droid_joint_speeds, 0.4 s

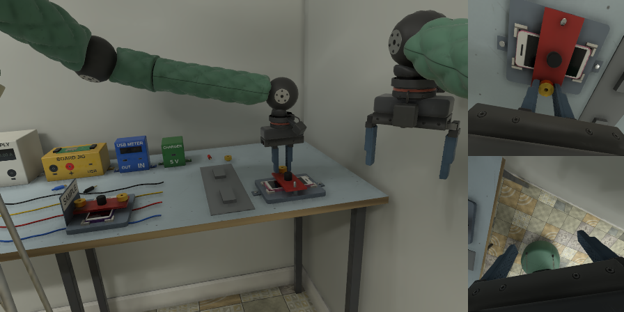R joints 32 39 -42 109 51 -104 45, 700 -239 920, 0 0 -100, 0 -100 0, 110. L joints 59 29 -83 83 64 -78 -73, 814 100 807, 0 0 -100, -79 61 0, 25. Torso joints 834. Base. Camera 113 -374 1131, 69 65 -32, 67 -74 -6

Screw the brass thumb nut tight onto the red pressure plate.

[0.00, 0.00, 0.00, 0.00, 0.00, 0.00, 0.00, 0.00, 0.16, 0.01, -0.25, 0.00, 0.14, 0.14, -2.02, 1.00, 0.001, 0.000, 0.000, 0.000]
